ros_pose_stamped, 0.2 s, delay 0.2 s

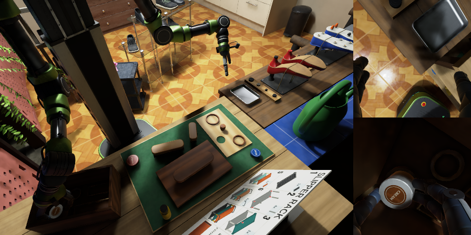R 411 -463 47, -2 -15 -99, -3 99 -15, 43, tips 0 -53 145, 12 8 146, -12 6 145. L 402 590 88, 31 3 -95, 52 -84 15, 126, tips 0 75 145, 12 -74 147, -12 -74 147. Base. Camera 899 -265 780, -50 42 -76, 71 70 -8
right_pose: {position: {x: 0.4105, y: -0.4626, z: 0.0469}, orientation: {x: 0.014, y: -0.997, z: 0.076, w: 0.009}}
right_gripper: {position: 0.0427}
right_thumb: {thumb_x: 0.0000, thumb_y: -0.0529, thumb_z: 0.1449}
right_index: {index_x: 0.0115, index_y: 0.0076, index_z: 0.1458}
right_middle: {middle_x: -0.0115, middle_y: 0.0062, middle_z: 0.1454}
left_pose: {position: {x: 0.4021, y: 0.5904, z: 0.0882}, orientation: {x: 0.948, y: 0.278, z: 0.154, w: 0.032}}
left_gripper: {position: 0.1261}
left_thumb: {thumb_x: 0.0000, thumb_y: 0.0752, thumb_z: 0.1454}
left_index: {index_x: 0.0115, index_y: -0.0741, index_z: 0.1465}
left_middle: {middle_x: -0.0115, middle_y: -0.0741, middle_z: 0.1465}
base: {forward: 0.0000, left: 0.0000, turn_left: 0.000}

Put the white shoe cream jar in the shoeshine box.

right_pose: {position: {x: 0.4107, y: -0.4632, z: 0.0456}, orientation: {x: 0.014, y: -0.997, z: 0.076, w: 0.008}}
right_gripper: {position: 0.0600}
right_thumb: {thumb_x: 0.0000, thumb_y: -0.0659, thumb_z: 0.1429}
right_index: {index_x: 0.0115, index_y: 0.0126, index_z: 0.1448}
right_middle: {middle_x: -0.0115, middle_y: 0.0132, middle_z: 0.1453}
left_pose: {position: {x: 0.4020, y: 0.5904, z: 0.0882}, orientation: {x: 0.947, y: 0.278, z: 0.154, w: 0.032}}
base: {forward: -0.0001, left: 0.0000, turn_left: 0.000}
